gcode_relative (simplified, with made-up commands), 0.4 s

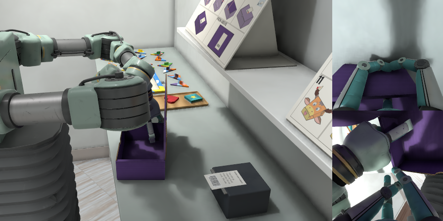R 407 113 872, 16 67 -73, -79 -36 -50, 30, tips 0 34 130, 13 12 155, -15 8 155. L 488 130 768, 14 2 -99, 83 54 13, 8, tips 0 13 129, 0 2 130, -18 -10 132. Base. Camera 388 -908 1386, 13 89 -44, 99 -14 1

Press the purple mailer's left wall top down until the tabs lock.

T1 G91 G1 X-1.7 Y-32.2 Z17.2 A-0.6 B1.1 C-1.0 S29.9
T2 G91 G1 X0.0 Y0.0 Z0.0 A0.0 B0.0 C0.0 S43.4
T2 M100 (thumb) 0.0 30.0 13.5
T2 M100 (index) 45.1 -27.6 21.8
T2 M100 (middle) -29.4 -17.8 18.5
